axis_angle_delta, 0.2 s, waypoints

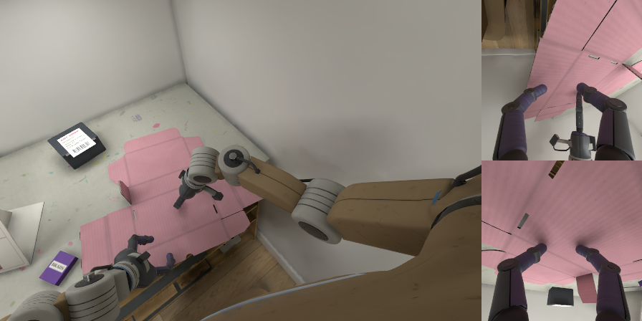R 483 -51 20, 36 24 -90, -60 80 -3, 47, tips 0 -33 146, 0 31 147. L 349 61 40, 49 -36 -79, 84 44 32, 48, tips 0 33 146, 0 -32 147. Base. Head -27 52. Camera 78 -34 655, 55 -28 -79, -46 -89 0

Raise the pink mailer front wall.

right position: -0.1 -0.2 -1.5; rotation: -0.93 -0.13 -0.35 2.0; gripper: 5.3; thumb: 0.0 0.0 0.0; index: 0.0 0.6 0.4
left position: -3.0 -0.7 -1.0; rotation: 0.51 -0.26 -0.82 7.7; gripper: 4.9; thumb: 0.0 0.0 0.0; index: 0.0 -0.1 0.0
base: 0.0 0.0 0.0
